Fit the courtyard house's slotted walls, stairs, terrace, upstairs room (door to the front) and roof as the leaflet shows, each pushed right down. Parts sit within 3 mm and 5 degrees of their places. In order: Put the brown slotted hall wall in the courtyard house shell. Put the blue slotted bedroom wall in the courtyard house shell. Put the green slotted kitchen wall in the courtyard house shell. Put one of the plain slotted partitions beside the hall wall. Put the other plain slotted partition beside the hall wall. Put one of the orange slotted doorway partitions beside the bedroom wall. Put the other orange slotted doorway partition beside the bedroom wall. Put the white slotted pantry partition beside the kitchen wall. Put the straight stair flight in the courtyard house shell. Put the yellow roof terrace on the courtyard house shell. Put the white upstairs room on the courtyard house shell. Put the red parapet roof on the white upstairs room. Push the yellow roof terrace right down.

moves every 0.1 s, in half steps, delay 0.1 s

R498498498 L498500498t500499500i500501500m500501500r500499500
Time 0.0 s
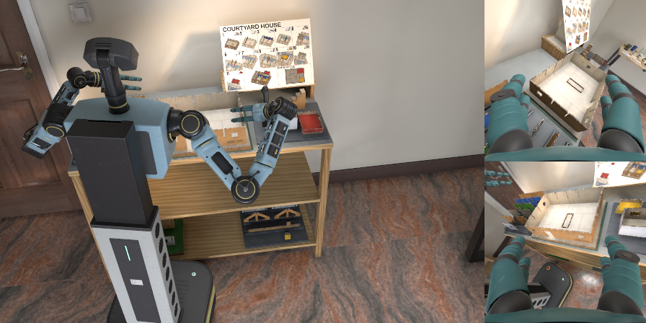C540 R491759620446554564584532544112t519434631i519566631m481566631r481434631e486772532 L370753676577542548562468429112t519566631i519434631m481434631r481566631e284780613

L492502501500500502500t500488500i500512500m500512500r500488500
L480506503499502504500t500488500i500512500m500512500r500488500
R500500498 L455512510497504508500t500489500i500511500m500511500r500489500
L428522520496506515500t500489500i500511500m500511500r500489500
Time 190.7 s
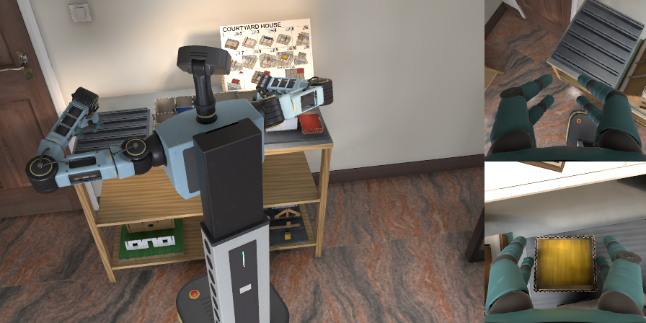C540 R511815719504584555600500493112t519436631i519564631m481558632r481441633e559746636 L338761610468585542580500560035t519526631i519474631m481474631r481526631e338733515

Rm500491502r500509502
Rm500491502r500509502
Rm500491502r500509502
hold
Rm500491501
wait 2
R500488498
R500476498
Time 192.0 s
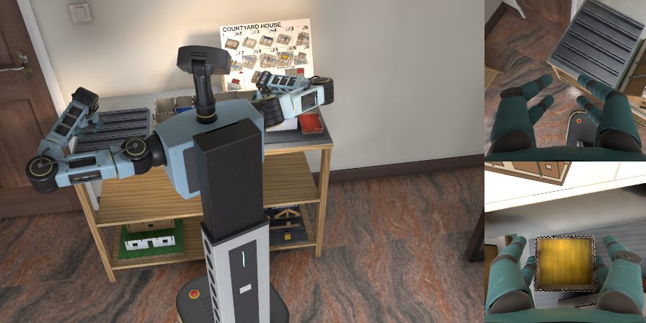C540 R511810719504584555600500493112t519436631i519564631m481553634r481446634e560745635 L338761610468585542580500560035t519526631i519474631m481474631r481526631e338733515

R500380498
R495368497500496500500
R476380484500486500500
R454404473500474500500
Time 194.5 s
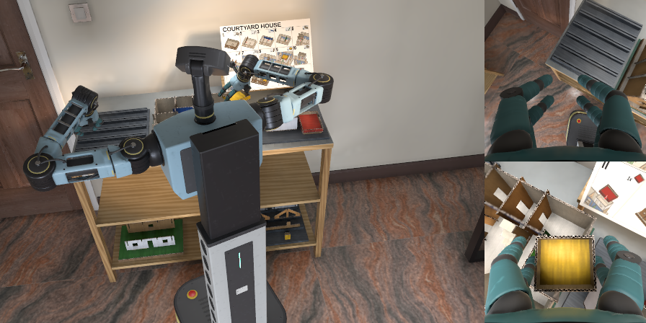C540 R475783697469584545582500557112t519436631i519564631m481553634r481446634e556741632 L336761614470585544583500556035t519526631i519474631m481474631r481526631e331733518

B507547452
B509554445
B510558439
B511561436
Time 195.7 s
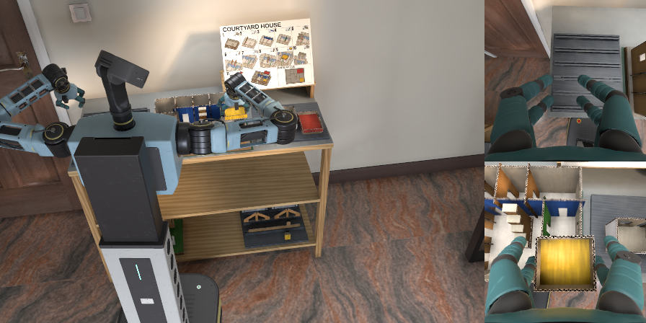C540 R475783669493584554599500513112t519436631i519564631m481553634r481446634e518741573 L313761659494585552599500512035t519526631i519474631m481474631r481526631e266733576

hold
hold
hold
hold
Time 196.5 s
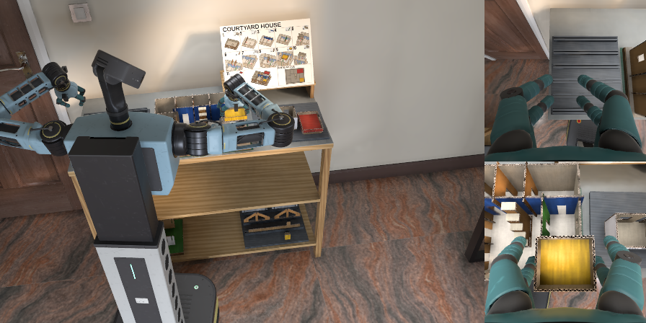C540 R474784668494584554599500511112t519436631i519564631m481553634r481446634e517742572 L313761660494585553599500511035t519526631i519474631m481474631r481526631e265733577

R486530496
R490522495
R495512497503498500500
hold
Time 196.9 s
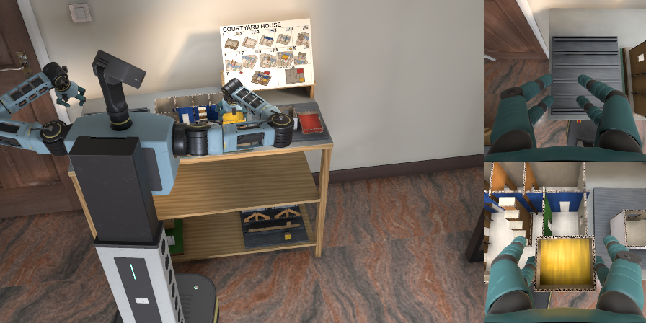C540 R473788668494584554599500511112t519436631i519564631m481553634r481446634e517743573 L313761660494585553599500511035t519526631i519474631m481474631r481526631e265733577

hold
R500500497500500500500
hold
R501498499499500499500
R501498499495500494500
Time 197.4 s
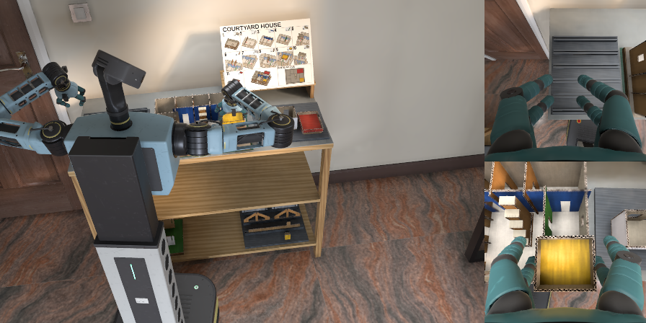C540 R473789668493584555599500512112t519436631i519564631m481553634r481446634e517743572 L313761660494585553599500511035t519526631i519474631m481474631r481526631e265733577

R503498500489500488500
R501504499
R500508500493502493500
R499508501
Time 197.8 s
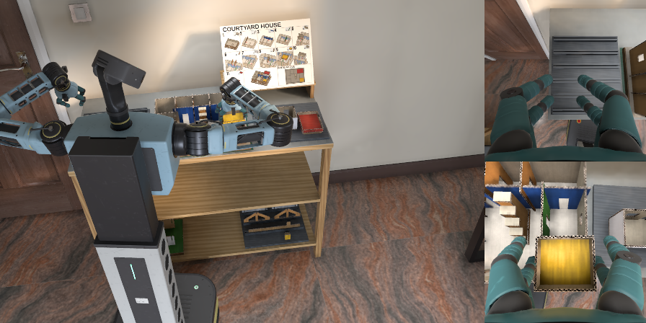C540 R473789668497586551599496512112t519436631i519564631m481553634r481446634e516743575 L313761660494585553599500511035t519526631i519474631m481474631r481526631e265733577

R494504503
R493502504500500500500
R496500501501500501500
R500504497505500506500
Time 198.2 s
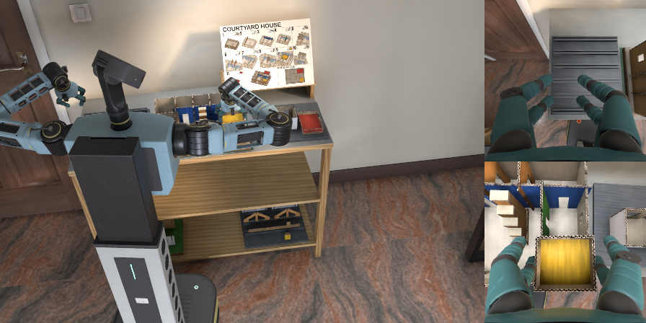C540 R472790668498587550599495511112t519436631i519564631m481553634r481446634e515744577 L313761660494585553599500511035t519526631i519474631m481474631r481526631e265733577

R503508495509500510500
R505512493511500512500
R505512493
R504514496
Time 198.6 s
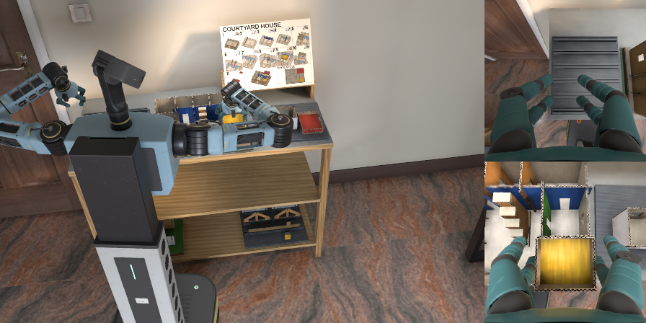C540 R473791668494584554599499511112t519436631i519564631m481553634r481446634e516744574 L313761660494585553599500511035t519526631i519474631m481474631r481526631e265733577

R503514497
R503512497
R500496500
hold
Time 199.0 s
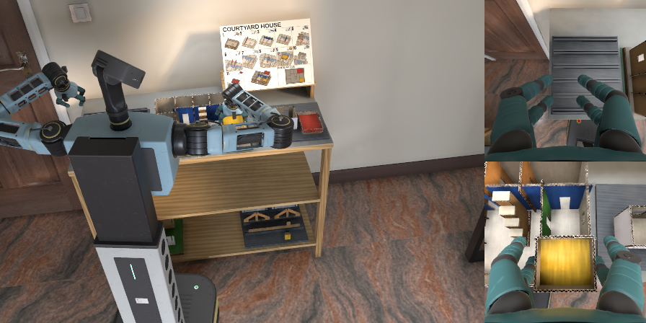C540 R473792668493584555599500511112t519436631i519564631m481553634r481446634e516744572 L313761660494585553599500511035t519526631i519474631m481474631r481526631e265733577

hold
hold
hold
hold
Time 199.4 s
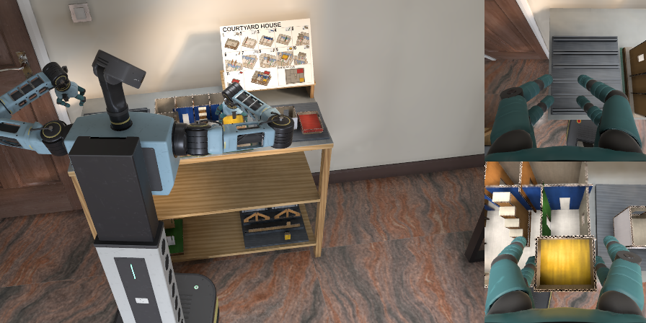C540 R473792668493584554599501511112t519436631i519564631m481553634r481446634e516744572 L313761660494585553599500511035t519526631i519474631m481474631r481526631e265733577

R501496499m500495501r500505501
R500496500m500499500r500501500
R500492500t500498500i500502500m500502500r500498500
R499486499
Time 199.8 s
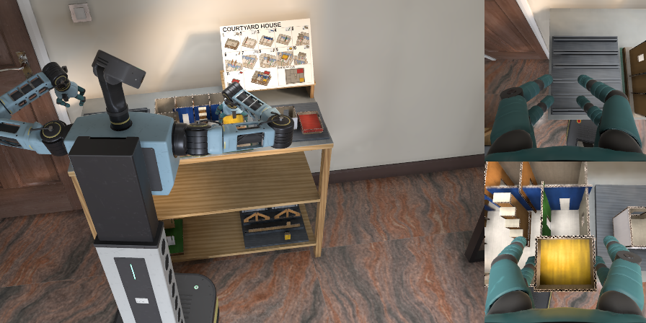C540 R473791668493584555599500511112t519436631i519564631m481554634r481445634e516744572 L313761660494585553599500511035t519526631i519474631m481474631r481526631e265733577

R500472497t500499500
R501456499
R510436502500508500500
R519426507503516500500m500504500r500498500
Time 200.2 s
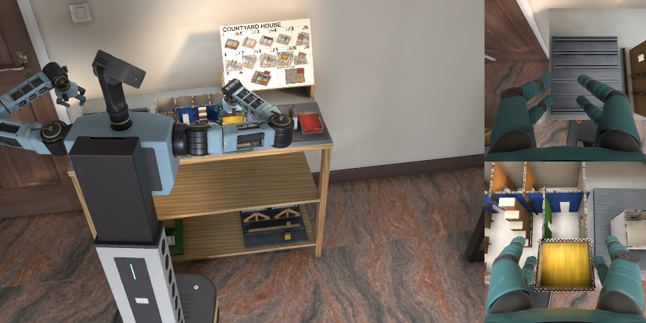C540 R473787668493584555599500511112t519434631i519566631m481555634r481444634e517743572 L313761660494585553599500511035t519526631i519474631m481474631r481526631e265733577

R533442510504530499500m500507499r500494499
R543464515506540500500m500508498r500493498
R551488518506546500500m500507498r500494498
R554500521507548499500r500495498
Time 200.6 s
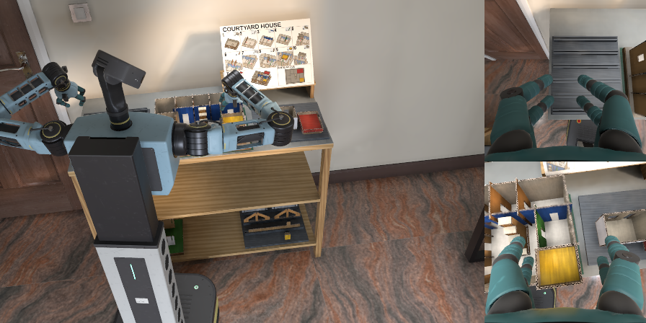C540 R478778670502582557600501495112t519434631i519566631m481562633r481438633e516741573 L313761660494585553599500511035t519526631i519474631m481474631r481526631e265733577

R557508522506550497500m500503499
R557512522507550496500
R556512520507550496500
R556512520507550496500
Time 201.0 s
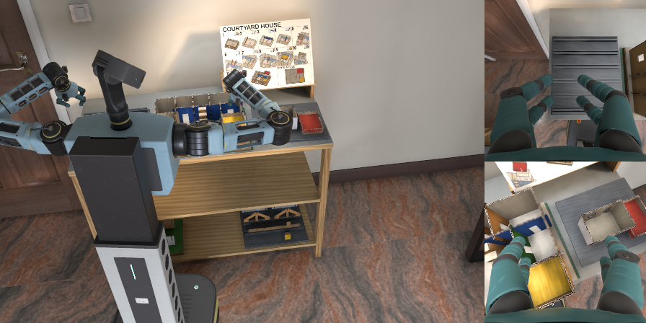C540 R488779674519581556595501468112t519434631i519566631m481565632r481435632e516743576 L313761660494585553599500511035t519526631i519474631m481474631r481526631e265733577

R556514520507552496500
R555514523506552495500
R555514523506550495500
R555512523506550495500
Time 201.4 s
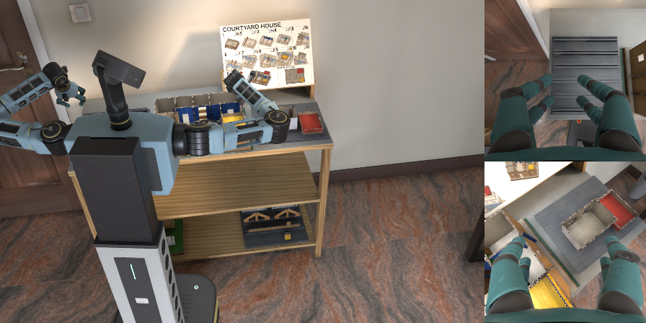C540 R497782678535578551582501443112t519434631i519566631m481566631r481435632e514745581 L313761660494585553599500511035t519526631i519474631m481474631r481526631e265733577

R555512523506550495500
R557512522505550493500
R557512522505550493500
R555512523505550493500
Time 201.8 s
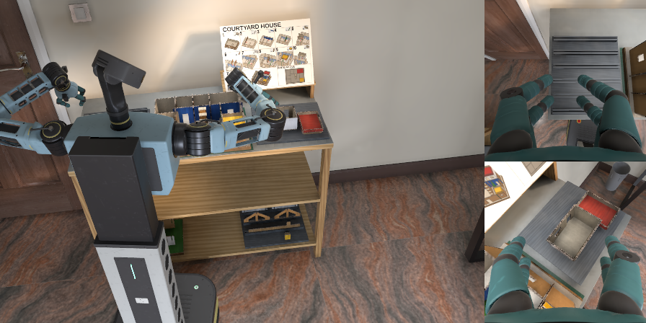C540 R507784681550576541563500423112t519434631i519566631m481566631r481435632e510747587 L313761660494585553599500511035t519526631i519474631m481474631r481526631e265733577

R555512523503550492500
R555512523503550492500
R555512523502550493500
R555514523502550493500
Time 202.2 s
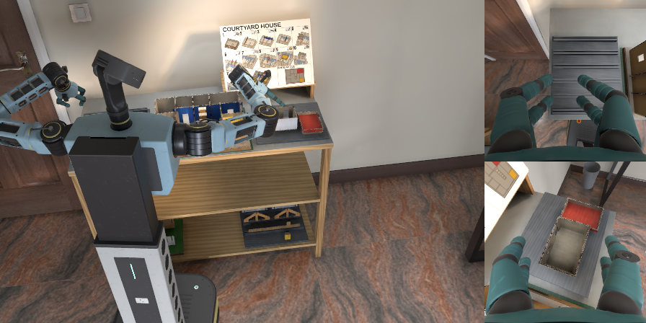C540 R516786685562574526539500408112t519434631i519566631m481566631r481435632e504749596 L313761660494585553599500511035t519526631i519474631m481474631r481526631e265733577

R553524523502548493500e437494567
R549534518502542493500e437492562
R535540512502530493500e448496547
R518540505
